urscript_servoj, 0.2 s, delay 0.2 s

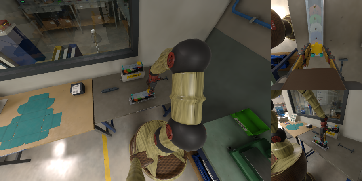R joints 15 1 38 106 0 35 -104, 467 -117 121, 0 0 -100, 100 -3 0, 44. Torso joints 273. Base. Camera 43 169 891, 51 -17 -84, -31 -95 0
servoj([0.2656, 0.0231, 0.6612, 1.8467, 0.0042, 0.6117, -1.8067])
rq_move(171)
set_torso([0.273])
set_base([0.000, 0.000, 0.0000])

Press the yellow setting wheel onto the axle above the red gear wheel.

servoj([0.2632, 0.0390, 0.6713, 1.8409, 0.0029, 0.5931, -1.8030])
rq_move(188)
